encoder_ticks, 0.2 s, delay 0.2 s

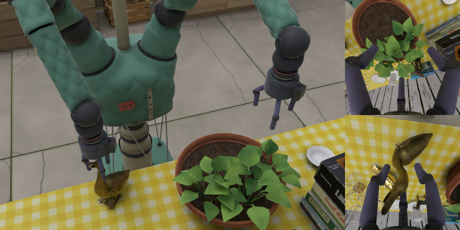R joints 1 26 16 102 -32 40 -14, 503 -197 198, 0 1 -100, -61 79 1, 57. L joints 5 30 5 72 -21 72 1, 605 310 377, 0 0 -100, 0 100 0, 102. Torso joints 255. Camera 1208 -186 1092, -68 22 -70, 30 95 0
2062,2347,2228,3209,1688,2502,1893,57,2108,2387,2105,2868,1809,2869,2059,102,255

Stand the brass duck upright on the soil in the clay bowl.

2066,2354,2236,3207,1673,2488,1904,0,2108,2387,2105,2867,1809,2870,2059,102,255
